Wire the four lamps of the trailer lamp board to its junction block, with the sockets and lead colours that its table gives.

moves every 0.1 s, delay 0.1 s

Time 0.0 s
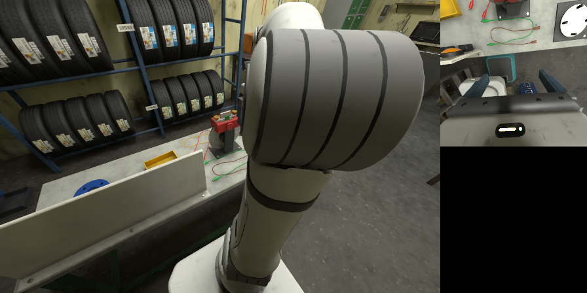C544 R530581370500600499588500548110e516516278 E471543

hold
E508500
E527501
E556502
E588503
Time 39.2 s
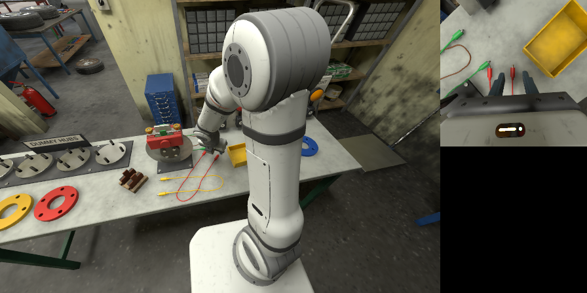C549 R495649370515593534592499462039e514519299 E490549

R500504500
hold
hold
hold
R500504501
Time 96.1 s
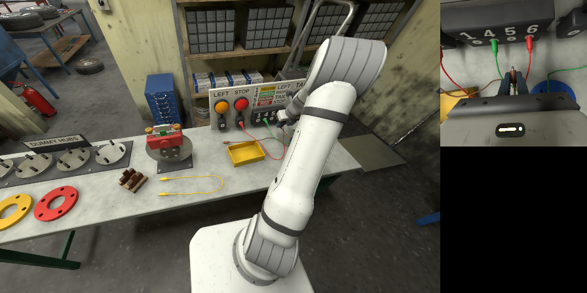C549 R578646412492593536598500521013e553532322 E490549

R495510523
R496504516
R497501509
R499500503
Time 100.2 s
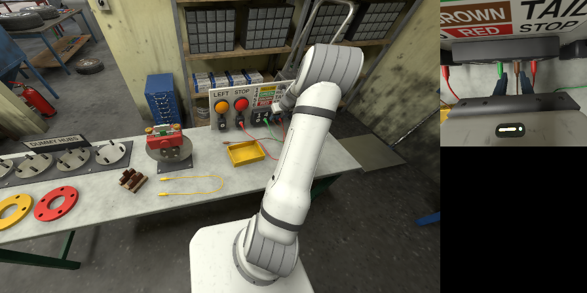C549 R573642422490593536596500527027e551535328 E490549

R461482470500477500500
R455487471499475500500
R452492473499474500503
R449497475500473500500
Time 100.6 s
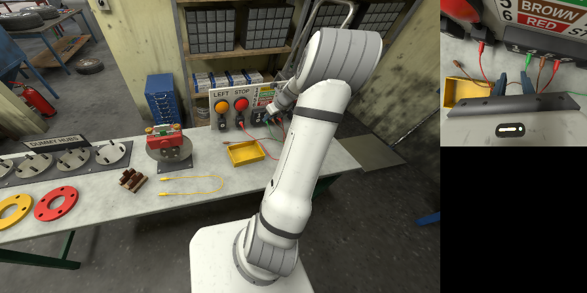C549 R557634410480593531583500555030e545527318 E490549

R448501476500473500500
R447503478499474500500
R446504480499474500503
R446506481500474501500
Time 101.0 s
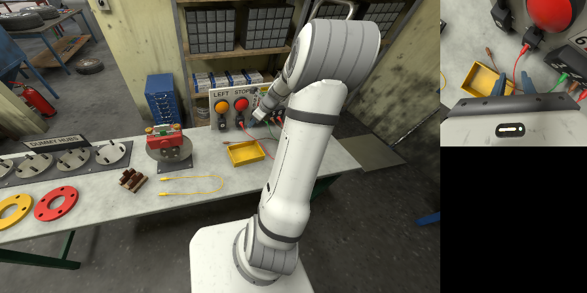C549 R535634400470593521555499583033e538524314 E490549

R447507482500474501500
R448508483499474500500
R450508485500475500500
R460511490500478501500
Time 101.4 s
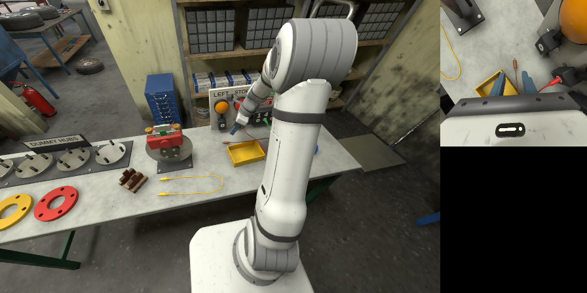C549 R512637392464593507519500598036e531524314 E490549

R474514495500483501503
R493518504500489500500
R507519509500493500500
R515518512
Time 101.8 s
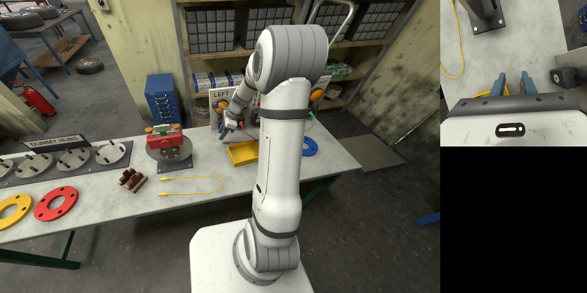C549 R500642389463593498494500600036e526527320 E490549

R517516512
R513511509
R508507505
R504503502
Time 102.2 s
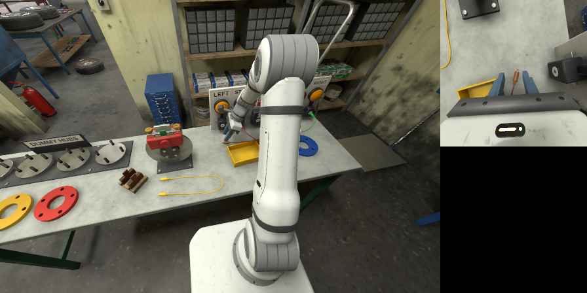C549 R506650395463593496490500599039e529532328 E490549

hold
hold
hold
R500499500500502498500
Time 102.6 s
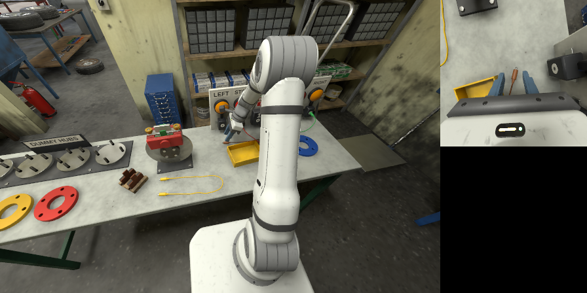C549 R507651395463593496490500599039e529533328 E490549

R500499501500505497500
R500499501500510494500
R500498501500514491500
R500498500500516490500
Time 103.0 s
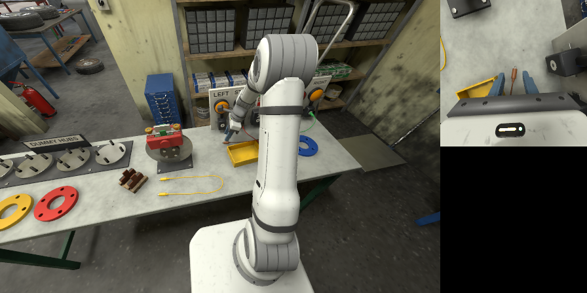C549 R507650396469595500501500600039e528532327 E490549

R500497500500515490500
R500498500499511492500
R500499500499508495500
hold
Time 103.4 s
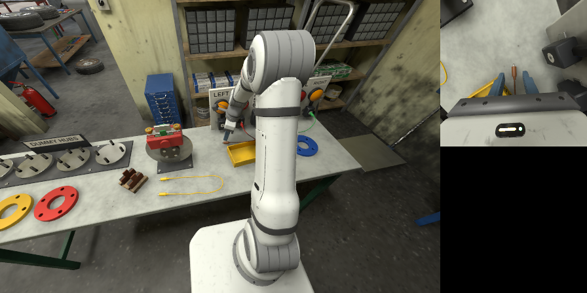C549 R507649396482598504520500598039e525529324 E490549

hold
hold
R500504500
R501510500
R501518500
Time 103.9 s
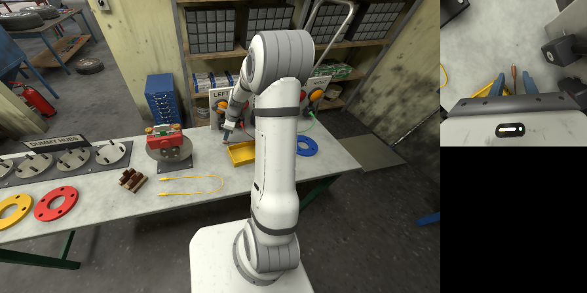C549 R507650396483599504522500598039e524530324 E490549

R501523500
R501521500
R500517500
R500511500
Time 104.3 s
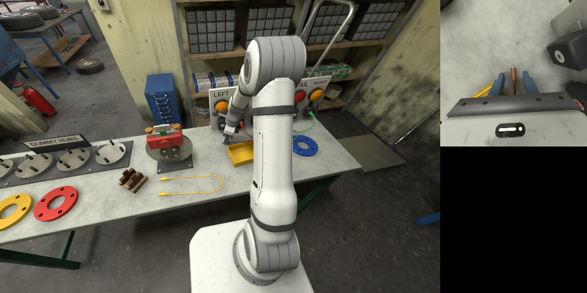C549 R508659396483599504522500598039e524533329 E490549

R500507500
hold
hold
R500499500500500500461
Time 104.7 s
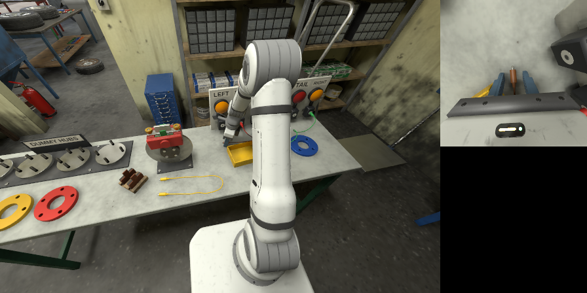C549 R508662396483598504522500598039e523535331 E490549

hold
hold
hold
hold
hold
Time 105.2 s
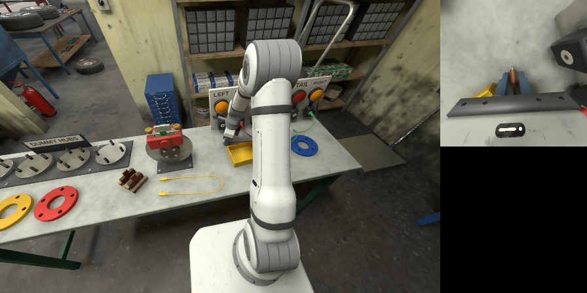C549 R508662396483598504522500598017e523535331 E490549

hold
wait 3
R500495499
R500489499
R501479498500502500500
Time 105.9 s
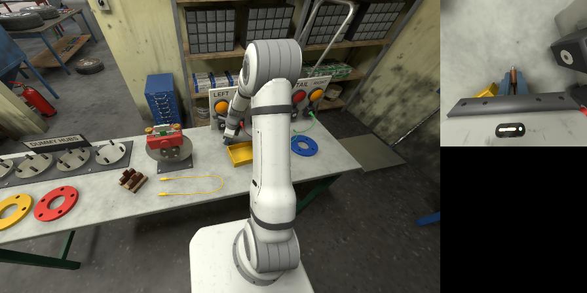C549 R508661396483598504522500598013e524534330 E490549

R503469496500505501500
R511459493500508502500
R520455491501511503500
R530456492501514504500
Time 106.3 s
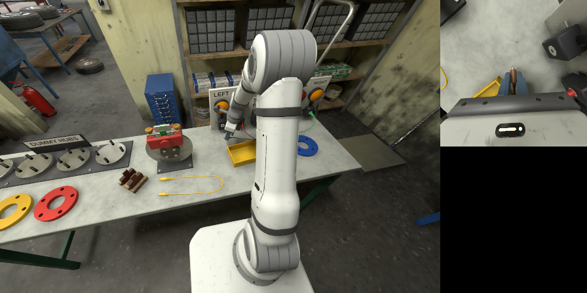C549 R510649394482598506529500596013e526528321 E490549

R539458494501515504500
R547464498502515504500
R552471501502516504500
R556479505502516503500
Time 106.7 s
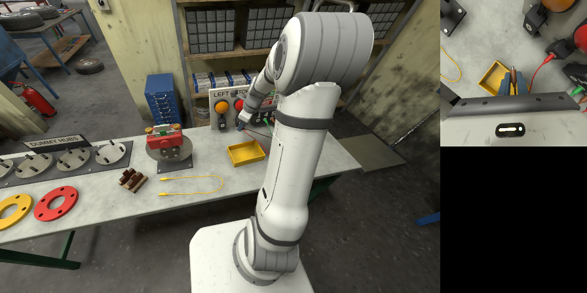C549 R526631392478597513549500587013e532521307 E490549

R558484509502516503500
R560489511503515503500
R561493513503515502500
R561497514503516502500
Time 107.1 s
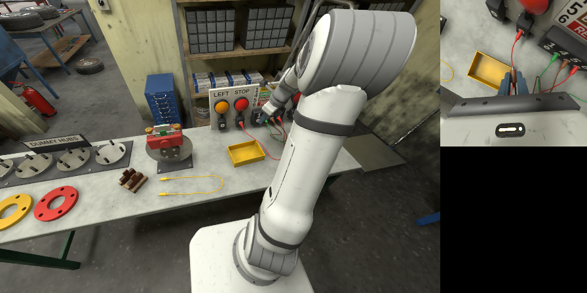C549 R551623395477595521568500573013e540521305 E490549

R561500516504516502500
R561504517504516502500
R560507518504516502500
R559513518504516502500
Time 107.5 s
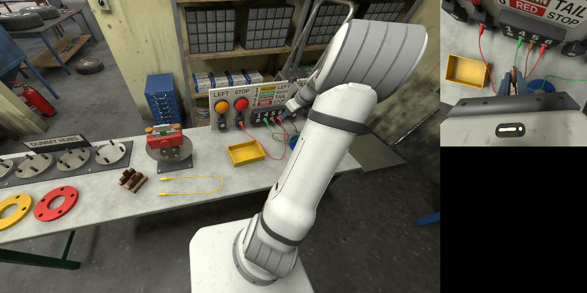C549 R577623401479593531583500555013e551524310 E490549

R557518517504516501500
R553525516504515501500
R547530516504514501500
R536533519503512500500
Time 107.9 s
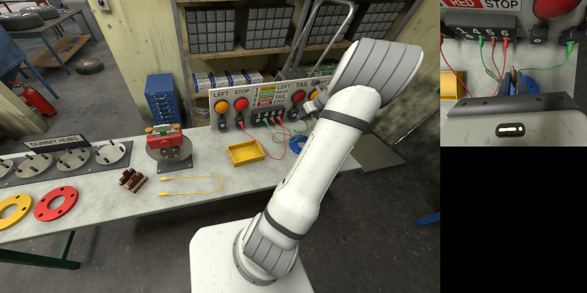C549 R602631408485590540594500535013e563532318 E490549

R524532524503509500500
R509528528502505500500
R500524530
R495517528
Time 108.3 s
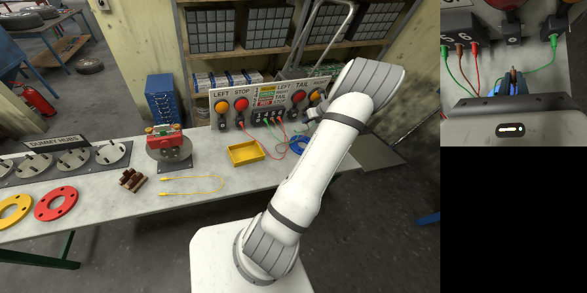C549 R614644418490589545598500522013e572543327 E490549

R495510523
R496504515
R497501508
R499500504
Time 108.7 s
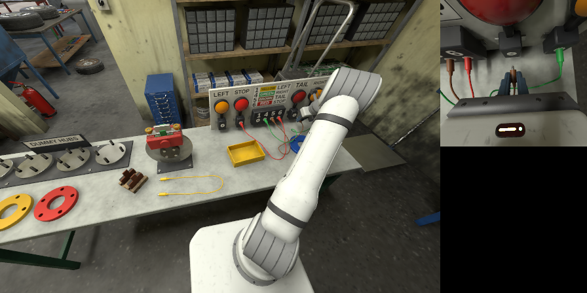C549 R612649428490589545598500522013e572550334 E490549

hold
R500499500
hold
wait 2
R499500502
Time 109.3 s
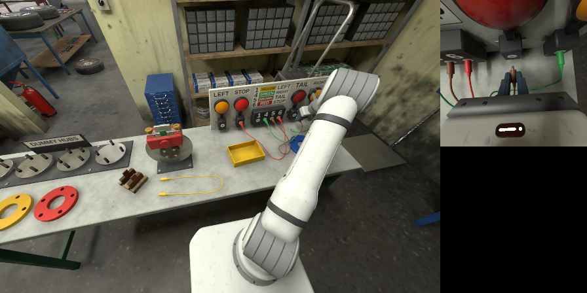C549 R612649429490588546598500521013e572550335 E490549

R499500504
R498501507
R498501509
R497501510
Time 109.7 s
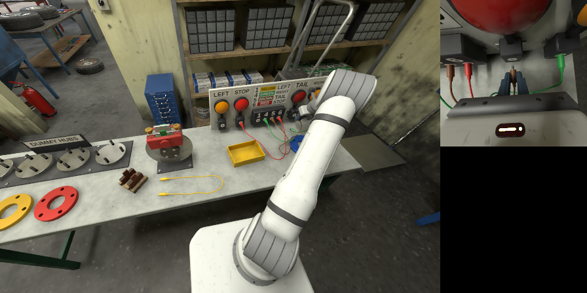C549 R611650431490588546598500522013e572551336 E490549

R498500509
R498499508
R499499509
R498500510
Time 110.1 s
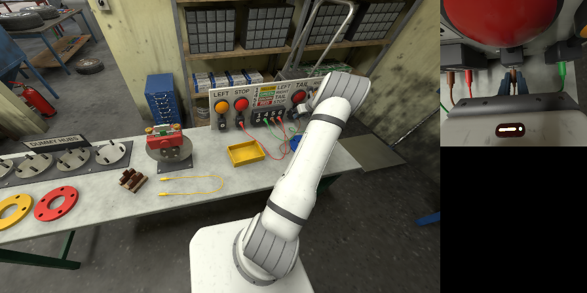C549 R610650435490589545598500521013e572553338 E490549

R497499511
R497499509
R498499508
R498499508
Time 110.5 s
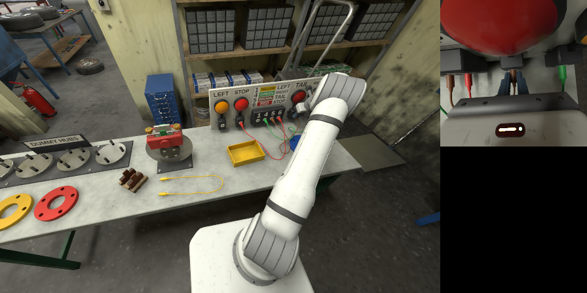C549 R610650437490589544598500521013e572555340 E490549

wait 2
R498499506
R499499505
R499500502
R500500500
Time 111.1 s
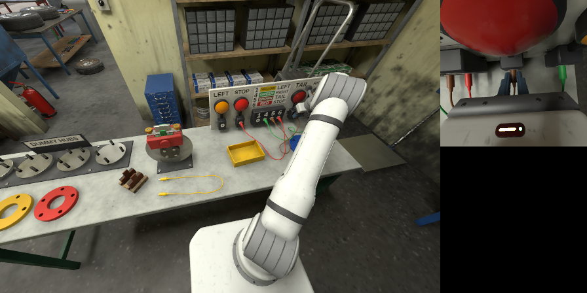C549 R610650437490589544598500522013e572555340 E490549

R500500499
hold
hold
R500500499500500500514
hold
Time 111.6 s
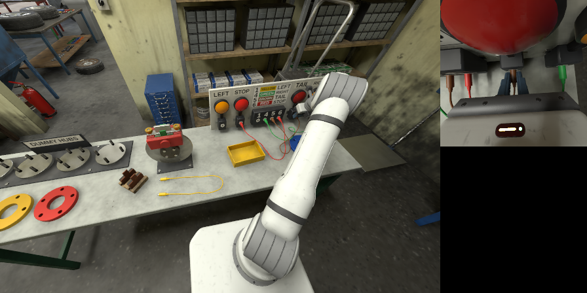C549 R610650436490588546598500521013e572555339 E490549

hold
R500499499
hold
hold
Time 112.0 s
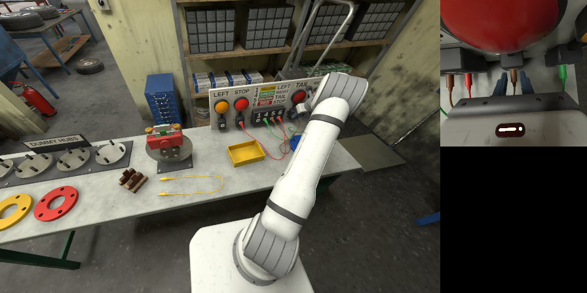C549 R610650436490588546598500521027e572554339 E490549

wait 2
R501496498
R501492495
R500485489
R497480484500499500500
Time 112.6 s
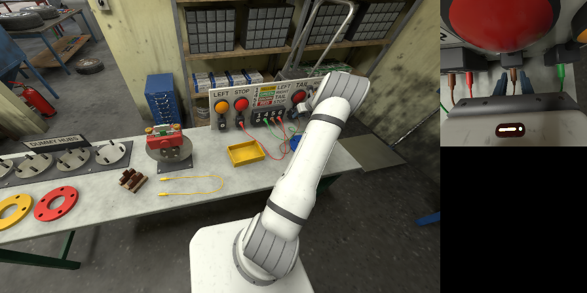C549 R610648435490588546598500521027e572553338 E490549

R490474476500496500500
R483472469499494500500
R474471463499492500500
R468472460499490500503
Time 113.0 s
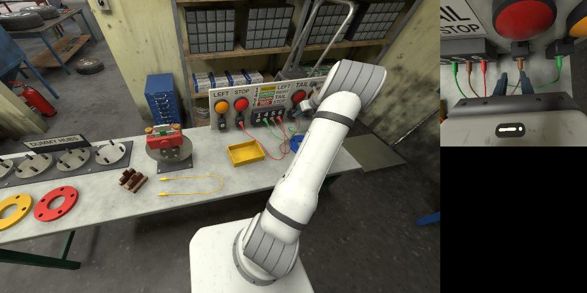C549 R606638425488588545597500526027e568543329 E490549

R464473459499489499500
R463473458499489500500
R463473457498489500500
R463474457498488500500
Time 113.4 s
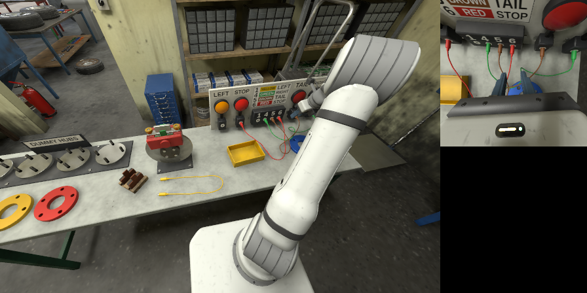C549 R592626408482589542591499540030e558528314 E490549

R461478459499488500500
R458482461499489500500
R454489463499489500500
R451494465498488500500
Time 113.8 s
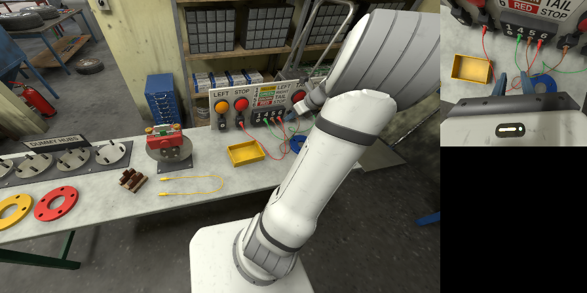C549 R575616390476590538584499555030e546519298 E490549

R449498466498488500500
R447501467499488500503
R447502467499489500500
R447502467499489500500
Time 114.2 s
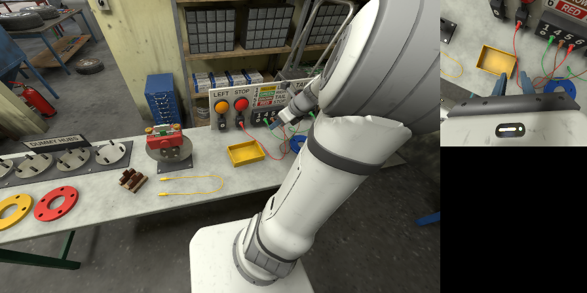C549 R553615376471590532573499568030e536515283 E490549

R447501467499489500500
R447501467499488500500
R448501467499488500500
R448501467499489500500
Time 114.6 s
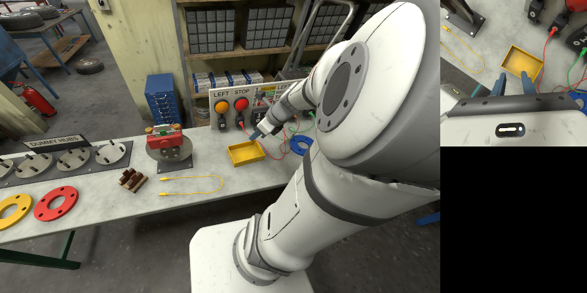C549 R530615361467591526561499579033e529514269 E490549

R447501467499489500500
R447501467499488500503
R447501467499488500500
R447501467499489500500
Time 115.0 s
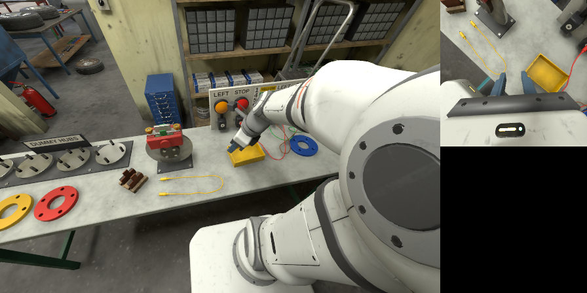C549 R508616347464591519547500588033e530515255 E490549

R447503468499489500500
R448505470499489500500
R448511474499488500500
R448517479500488500500
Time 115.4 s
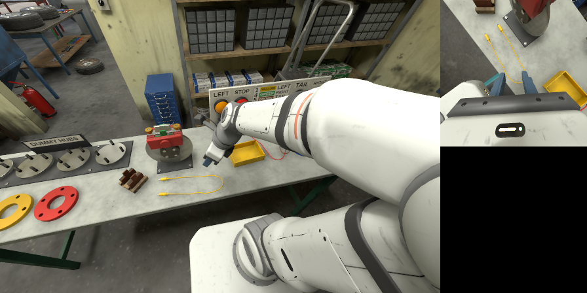C549 R486618334463592513532500595036e537516251 E490549

R448524485500489500500
R448529489499489500500
R448532491499489500500
R449534492499489500503
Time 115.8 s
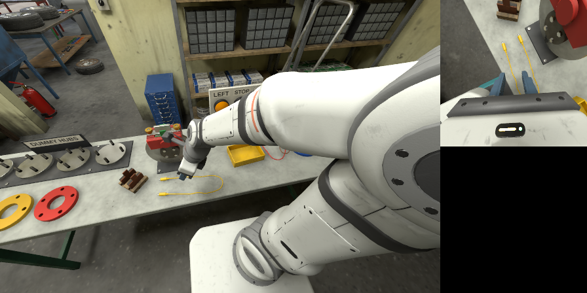C549 R464627326463593506516500599036e532514267 E490549

R452534492500490500500
R457533494500491500500
R466530495500492500500
R476526497500495501500
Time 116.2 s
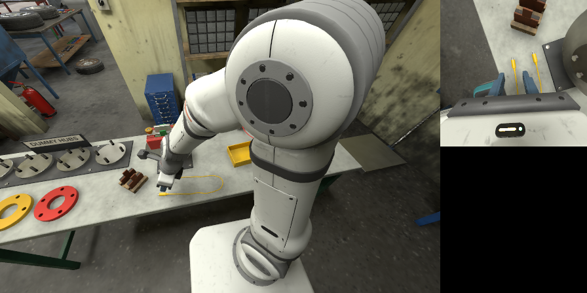C549 R444642323463593500501500600039e513516284 E490549

R487518498500497501500
R495511500
hold
hold
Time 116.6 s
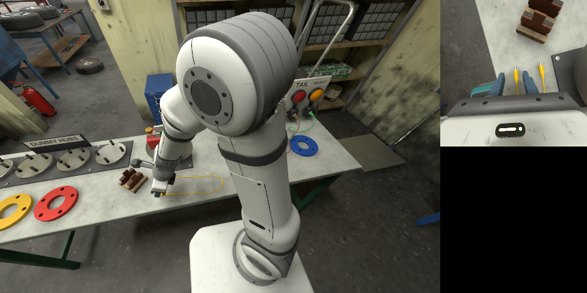C549 R438650322463593498495500600039e503519290 E490549

hold
R500504501
R501510502
R502517503
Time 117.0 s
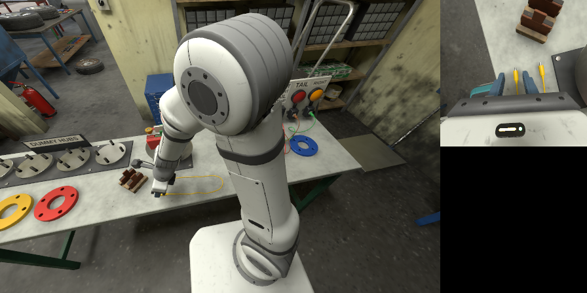C549 R438651322463593498495500600039e502520291 E490549

R502521503
R501521503
R500517501
R500511500
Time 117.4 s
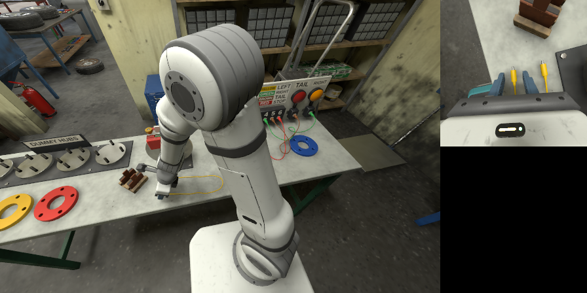C549 R438660323463593498495500600039e496523296 E490549

R500506500
hold
hold
R500500500500500500461
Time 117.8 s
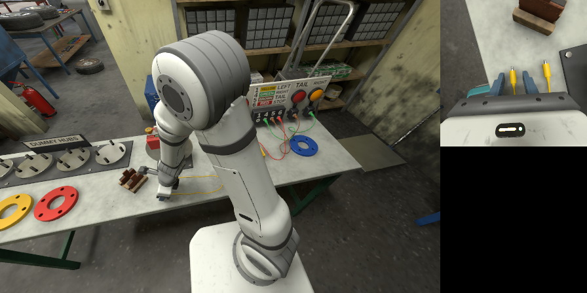C549 R438663323463593498495500600039e493525298 E490549

hold
hold
hold
hold
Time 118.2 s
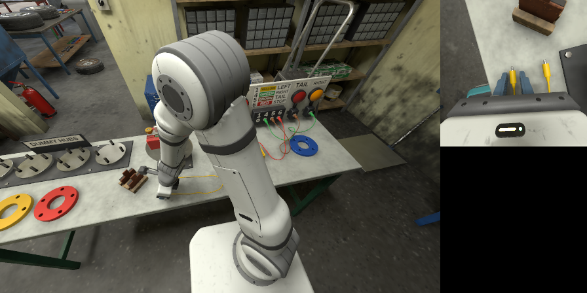C549 R438663323463593498495500600021e493525298 E490549

hold
hold
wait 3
R500496499
R501490499
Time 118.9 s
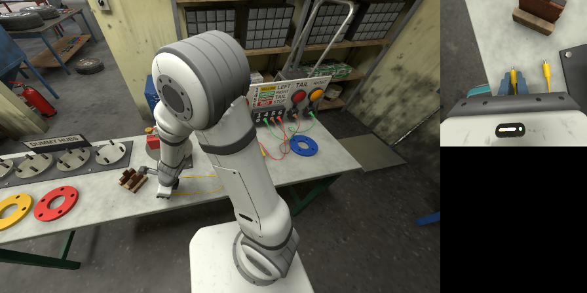C549 R438663323463593498495500600013e493525298 E490549

R501479500500502500500
R502470501500503500500
R506460502500505500500
R512454504500508500500
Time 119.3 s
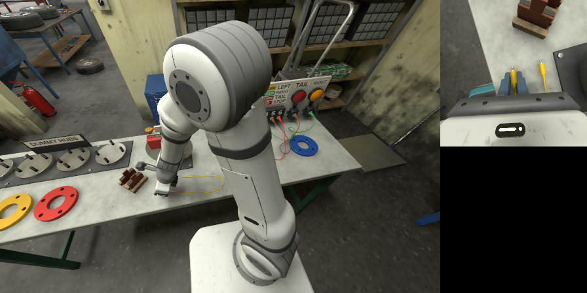C549 R439655323463593499498500600013e500521293 E490549

R522451507500510500500
R530452509500511500500
R536454512500512499500
R539456514500513499500
